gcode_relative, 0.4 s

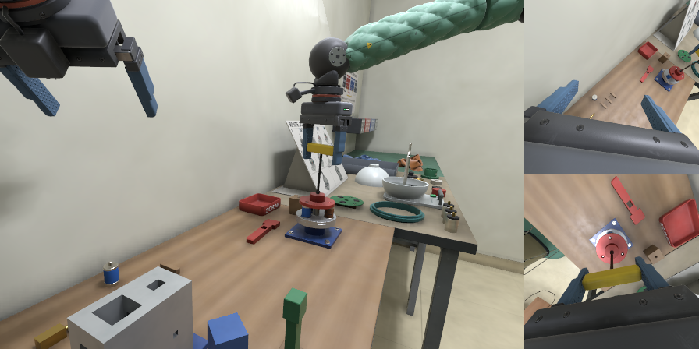R 600 -311 193, 0 0 -100, 93 -37 0, 79. L 743 103 288, 41 -62 -67, -82 -57 3, 110. Camera 393 293 283, 50 -84 -22, -85 -52 4

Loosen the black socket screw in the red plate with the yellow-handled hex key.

T1 G91 G1 X0.7 Y-0.4 Z-2.0 A0.0 B-0.2 C39.2 S69.3
T2 G91 G1 X0.3 Y0.2 Z-0.2
